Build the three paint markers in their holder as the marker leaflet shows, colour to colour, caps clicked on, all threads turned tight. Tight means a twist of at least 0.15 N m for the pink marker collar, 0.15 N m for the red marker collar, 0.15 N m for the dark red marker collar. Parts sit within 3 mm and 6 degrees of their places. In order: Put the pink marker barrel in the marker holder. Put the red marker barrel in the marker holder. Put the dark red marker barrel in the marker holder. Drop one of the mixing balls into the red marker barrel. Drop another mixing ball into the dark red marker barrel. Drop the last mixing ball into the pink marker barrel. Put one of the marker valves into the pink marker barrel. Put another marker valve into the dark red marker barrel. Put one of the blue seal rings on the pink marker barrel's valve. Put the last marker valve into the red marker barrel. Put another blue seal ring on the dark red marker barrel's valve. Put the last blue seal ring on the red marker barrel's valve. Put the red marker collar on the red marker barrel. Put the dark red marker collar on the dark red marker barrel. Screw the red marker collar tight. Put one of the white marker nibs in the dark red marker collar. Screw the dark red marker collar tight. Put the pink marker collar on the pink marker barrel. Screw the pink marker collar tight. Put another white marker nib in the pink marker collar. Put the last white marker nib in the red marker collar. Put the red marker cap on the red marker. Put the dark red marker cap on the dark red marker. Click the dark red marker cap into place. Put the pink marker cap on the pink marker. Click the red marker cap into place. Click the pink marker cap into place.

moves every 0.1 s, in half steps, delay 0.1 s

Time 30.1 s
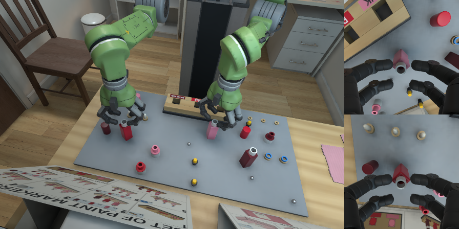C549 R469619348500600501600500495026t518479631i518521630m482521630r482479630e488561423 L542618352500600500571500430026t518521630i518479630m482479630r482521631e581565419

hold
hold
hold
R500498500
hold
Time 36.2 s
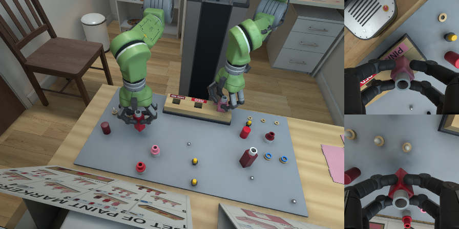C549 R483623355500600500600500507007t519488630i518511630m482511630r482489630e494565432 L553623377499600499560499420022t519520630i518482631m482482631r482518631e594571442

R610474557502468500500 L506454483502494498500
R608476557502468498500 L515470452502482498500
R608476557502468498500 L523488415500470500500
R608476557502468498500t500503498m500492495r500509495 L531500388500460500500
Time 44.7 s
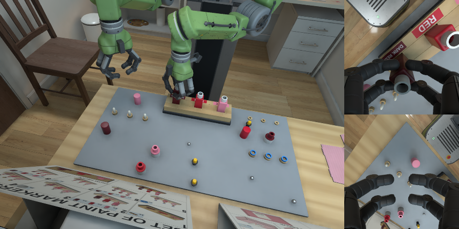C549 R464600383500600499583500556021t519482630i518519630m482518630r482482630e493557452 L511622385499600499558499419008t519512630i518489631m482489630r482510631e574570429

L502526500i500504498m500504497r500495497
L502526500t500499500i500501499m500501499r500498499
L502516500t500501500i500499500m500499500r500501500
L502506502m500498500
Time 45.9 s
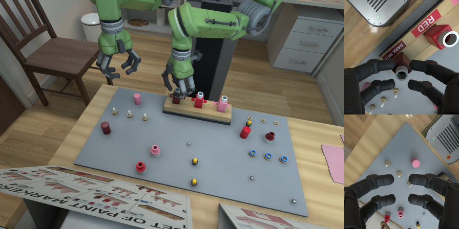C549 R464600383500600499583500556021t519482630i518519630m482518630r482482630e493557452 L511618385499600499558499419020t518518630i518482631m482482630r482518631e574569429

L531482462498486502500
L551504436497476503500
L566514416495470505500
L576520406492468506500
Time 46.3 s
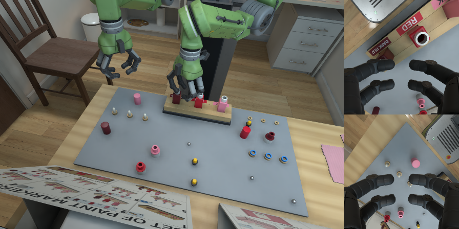C549 R464600383500600499583500556021t519482630i518519630m482518630r482482630e493557452 L519616375498600497568500426020t519518630i518482631m482481631r482518631e576569427

L579520405492466506500
L577522404490464506500
L577520402490464506500
L577522402491466504500
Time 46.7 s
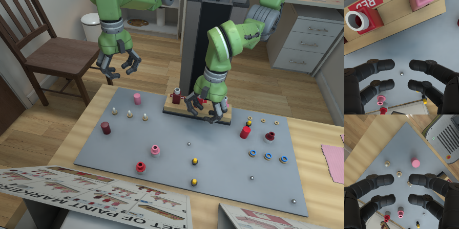C549 R464600383500600499583500556021t519482630i518519630m482518630r482482630e493557452 L534620355494599491584500445020t519518630i518482631m482481631r482518631e580571423

L577520402489466504500
L577522402489466504500
L577520402489464504500
L577520402489464502500
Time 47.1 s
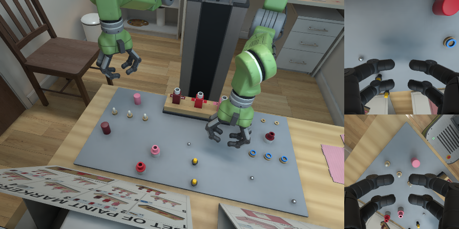C549 R464600383500600499583500556021t519482630i518519630m482518630r482482630e493557452 L550625334494599484594500467020t519518630i518482631m482481631r482518631e583570416

L575520404489466502500
L572520407489468502500
L563520418490470500500
L544524442492478500500
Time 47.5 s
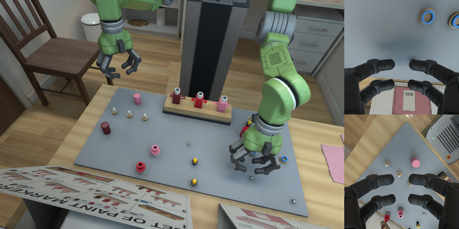C549 R464600383500600499583500556021t519482630i518519630m482518630r482482630e493557452 L565629314497597477600501490020t519518630i518482631m482481631r482518631e585567405

L523526470494488499500
L508516492
hold
L500498502
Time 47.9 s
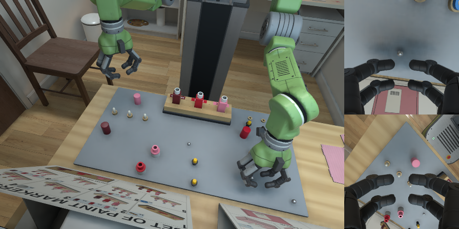C549 R464600383500600499583500556021t519482630i518519630m482518630r482482630e493557452 L570633308500597474600500498020t519518630i518482631m482481631r482518631e586565399

hold
R502498500
R514498493500502500500
R529500482498506500500 L500502502
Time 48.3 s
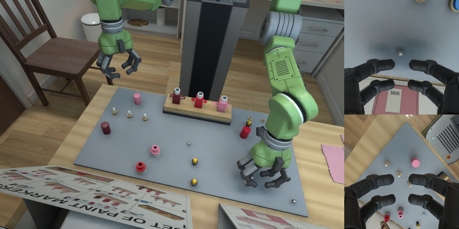C549 R464600383500600499583500555021t519482630i518519630m482518630r482482630e493557452 L570633308500597474600500498020t519518630i518482631m482481631r482518631e586565400

R551514464495510497500 L498518502
R569532448491512496500e506522483 L495534503t500497500i500503500m500503500r500497500e497496495
R585544439489516493500 L497536503t500495500i500505500m500505500r500495500e497490493
R591548434489518493500 L499528504i500505500m500505500r500495500
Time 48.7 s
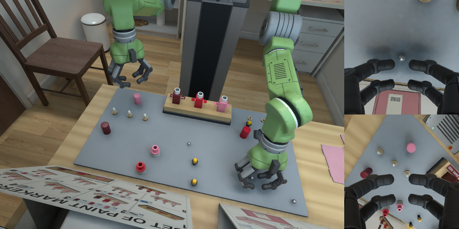C549 R475604374502600496587501549021t519482630i518519630m482518630r482482630e494560449 L569638308500597474600500498018t519517630i518483631m482482631r482517631e586565399

R592548435489518493500 Lt500497500i500505500m500505500r500495500
R592548435487516495500 L500504502t500497500i500504500m500504500r500496500
R592548435487516495500
R595548433487518495500 Lt500501500i500501500m500502499r500498499
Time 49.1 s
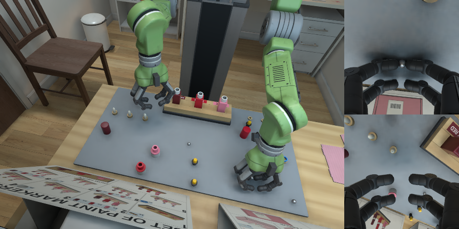C549 R494614360504599488592501538021t519482630i518519630m482518630r482482630e497565444 L569641308500597474600500498009t519513630i518488630m482488631r482512631e585564398

R593548433487518495500 L502502502t500500499i500503498m500503498r500497498
R593548433485518495500
R590548436485516495500 Lt500498499i500505498m500503498r500496498
R582546443487514495500 Li500504499m500502499
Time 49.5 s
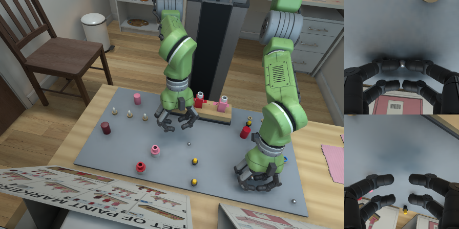C549 R513625346505598480597501526021t519482630i518519630m482518630r482482630e501568436 L569641308500597474600500498009t519513629i518489629m482491629r482509629e585564398

R558540460491510496500
R531534478494506499500
R510520494496504499500
R502508498
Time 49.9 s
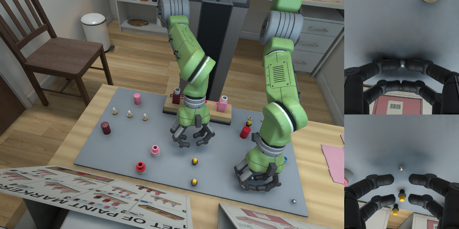C549 R523633338504597475598501520021t519482630i518519630m482518630r482482630e506568430 L569641308500597474600500498008t519513629i518489630m482492628r482507628e585564398

hold
hold
hold
hold
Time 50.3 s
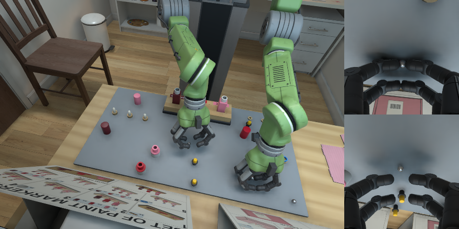C549 R523633338505597474598500519021t519482630i518519630m482518630r482482630e506568430 L569641308500597474600500498008t519513629i518489630m482492628r482507628e585564398

R499498504
R497498503
hold
hold
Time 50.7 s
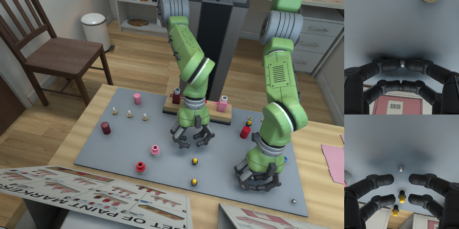C549 R523633338505597474598500519021t519482630i518519630m482518630r482482630e506568430 L569641308500597474600500498008t519513629i518489630m482492628r482507628e585564398

hold
hold
hold
hold
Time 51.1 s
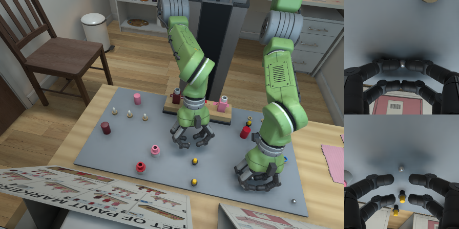C549 R523633338505597474598500519021t519482630i518519630m482518630r482482630e506568430 L569641308500597474600500498008t519513629i518489630m482492628r482507628e585564398

R500502500
R500518498
R501536496500498500500t500503500i500498500m500498500r500502500
R501540496t500505500i500496500m500496500r500505500
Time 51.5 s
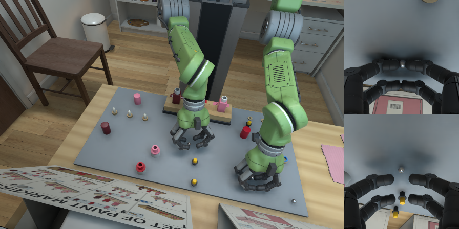C549 R523636338505597474598500519021t519482630i518519630m482518630r482482630e506568429 L569641308500597474600500498008t519513630i518489630m482492628r482507628e585564398

R500528498
R500514502t500504500i500496500m500496500r500505500
Rt500503500i500496500m500496500r500504500
Ri500496501m500496501
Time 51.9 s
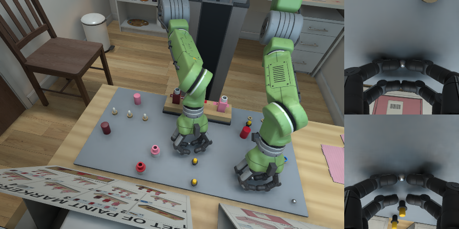C549 R523641337505597474598501520011t519487630i518514630m482514630r482487630e506568428 L569641308500597474600500498008t519513630i518489630m482492628r482507628e585564398

Rt500499499i500498499m500499499r500502499
Rt500500499i500497498m500498498r500503498
hold
Rt500503499i500497499m500497499r500503499
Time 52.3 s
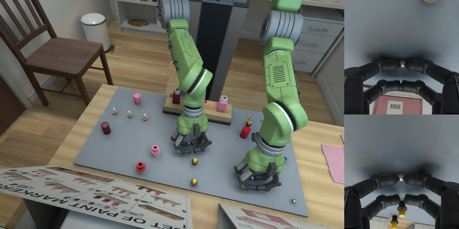C549 R523641337505597475598500520009t519487629i518512629m482511629r482490629e506568428 L569641308500597474600500498008t519513629i518489630m482492628r482507628e585564398

hold
R502496502
R501486506500498500500t500502500i500497499r500501500
R497470514500496500500i500496499m500499500r500501500
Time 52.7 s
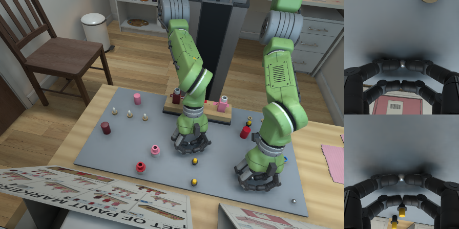C549 R523640337505597475598500520008t519488630i518512630m482508628r482492628e506568428 L569641308500597474600500498008t519513629i518489630m482492628r482507628e585564398

R491456541500486500500
R484448572500476500500t500503499m500499500r500501500
R480442600500468500500
R477434612500462500500
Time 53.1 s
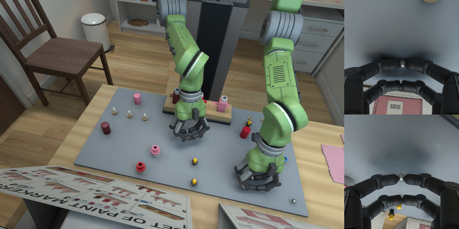C549 R521631347508596475595500532008t519488630i518512630m482508628r482493629e504570437 L569641308500597474600500498008t519513629i518489630m482492628r482507628e585564398

R476432616502460500500
R477432614502460500500
R479440602502464500500
R482452588502470500500
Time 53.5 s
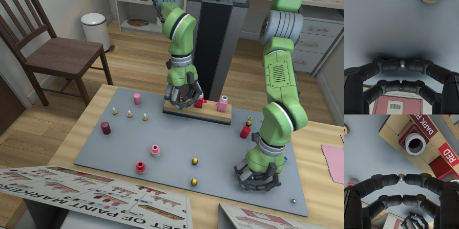C549 R517618370514596478583501556007t519488630i518512630m482508629r482493629e500571458 L569641308500597474600500498008t519513630i518489630m482492628r482507628e585564398

R489478559502480500500
R493502533502488500500
R497510512
hold
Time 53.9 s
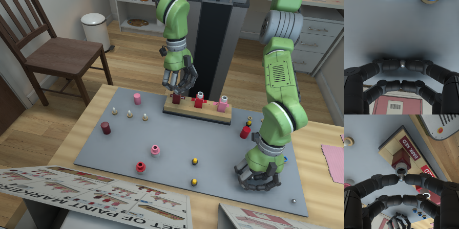C549 R515614381517597480575501566007t519488630i518512630m482508628r482493629e499570468 L569641308500597474600500498008t519513630i518489630m482492628r482507628e585564398

hold
hold
R502502502t500501499i500498499 L499488504
R502504502t500499500i500499500 L495476511500502502500
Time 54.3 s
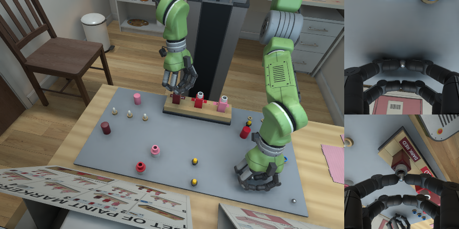C549 R515615381517597480575500566007t519488630i518512630m482508628r482493629e499570469 L569641308500597474600500498008t519513630i518489630m482492628r482507628e585564398

R502504502i500501500m500501500r500499500 L481468531498512502500t500498500m500501501r500500501
Rt500498500i500502500m500502500r500498500 L467468558498520500500
R500498502t500498500i500503500m500503500r500497500 L453466584500528500500
R498496502t500501500i500500499m500501500r500499500 L444460596500532500500
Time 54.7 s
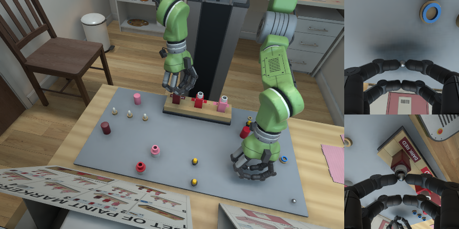C549 R515615381517597481575500566011t519486631i518513631m482509629r482492629e499570469 L564635316497596474599500488008t519513631i518489630m482492629r482507629e586567406

R493486503t500496500i500505500m500507501r500492501 L440460601500536500500t500497499
R484474500502502502500t500495500m500508501r500491501 L439460601500536500500t500496498i500505498m500502499r500498499
R453464500506506508500m500508502 L440462601502536500500
R421458497514508511500r500495501 L440460601502536500500
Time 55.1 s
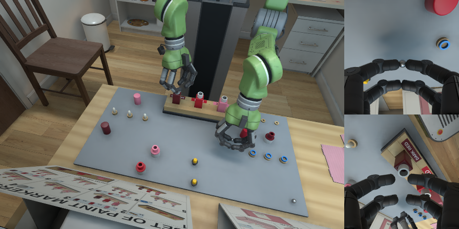C549 R512612381516597481575501566019t519482631i518518631m482516629r482485630e499569468 L552627337491596475594500465008t519513631i518489630m482493629r482507629e587572422

R394454497517510514500 L440460603502536500500t500498499i500504499m500501500r500499500
R382450496519512515500 L438460603500536500500m500499500
R386452497519512515500 L438462603502536500500i500503499r500501500
R398458498517512514500 L439462601502536500500m500499500
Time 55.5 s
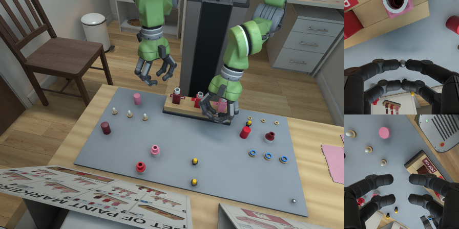C549 R490603380506599492580500560022t519481631i518519631m482518631r482482630e498564460 L540619358485596478582499442008t519513631i518489631m482492629r482507630e589573434

R431482499514508511500 L447466591502532500500r500501500
R461502500509504506500 L456474576502526500500
R485508501 L470494551502518500500
L484510527502510502500
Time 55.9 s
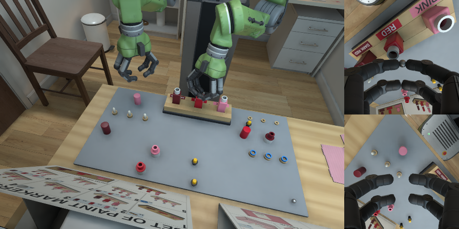C549 R477600380501600500583499556022t519481631i518519631m482518631r482482630e496558452 L529613375481597482568499427008t519513631i518489631m482492629r482508629e592572440

L495512511
L499504504
hold
hold
L502502502498500498500t500499499i500502499
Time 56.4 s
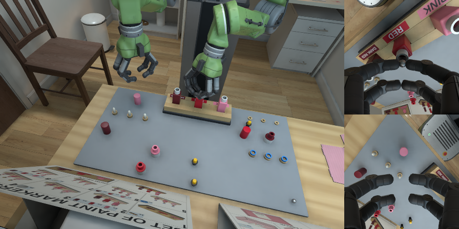C549 R477600380500600500583500556022t519481631i518519631m482518631r482482630e496558452 L528615377480596483566500425008t519513631i518489631m482492629r482508629e593573441

L502506502t500499500i500501500
Lt500501500i500499500
Lt500501500i500499500m500498500r500502500
Lt500502500i500498500m500497500r500503500
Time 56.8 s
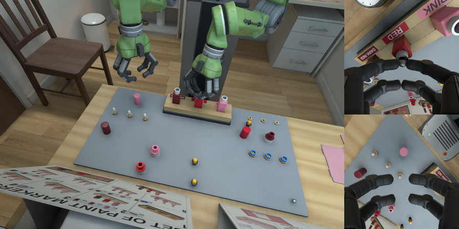C549 R477600380500600500583500556022t519481631i518519631m482518631r482482630e496558452 L528616377481597482566499425010t519514631i518488631m482492629r482508629e593573441

L500496500t500500499i500501500m500499500r500501500
L502484498t500502499i500497499m500496500r500505500
L508474492500496500500t500505500i500494500m500492501r500508501
L527482469500488502500t500504500r500508501
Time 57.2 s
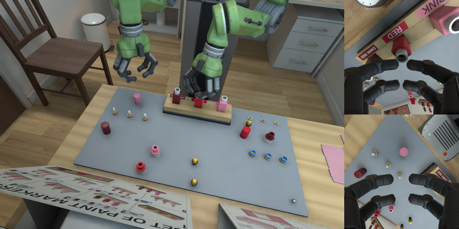C549 R477600380500600500583500556022t519481631i518519631m482518631r482482630e496558452 L528614376481597482566499425012t519515630i518487631m482489629r482511629e592573441

L548496443497478503500i500496500
L569510419495470503500
L579516403495464503500
L585522396493462503500r500501500
